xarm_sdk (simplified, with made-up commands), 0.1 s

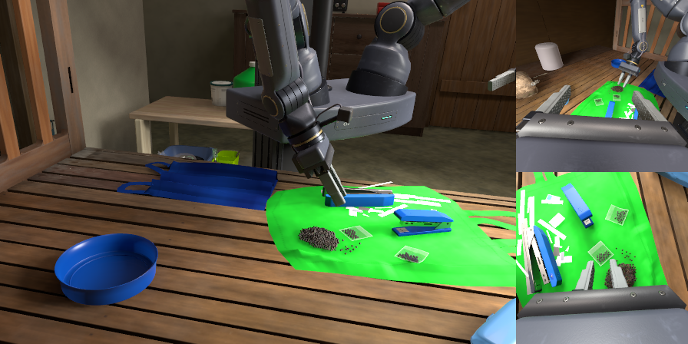R 311 -216 83, 40 36 -84, 68 -74 0, 27. L 454 102 299, -7 -97 -24, -99 9 -7, 110. Camera 830 -762 427, -77 52 -38, 55 84 3
right.set_servo_cartesian([310.5, -215.7, 82.8, 179.7, -32.7, 42.7])
right.set_gripper_position(207)
left.set_servo_cartesian([454.0, 101.5, 299.0, -163.5, -75.3, -110.9])
left.set_gripper_position(850)

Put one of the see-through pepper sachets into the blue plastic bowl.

right.set_servo_cartesian([311.1, -215.0, 81.7, 179.8, -32.7, 42.7])
left.set_servo_cartesian([453.9, 101.4, 299.0, -163.3, -75.2, -111.1])
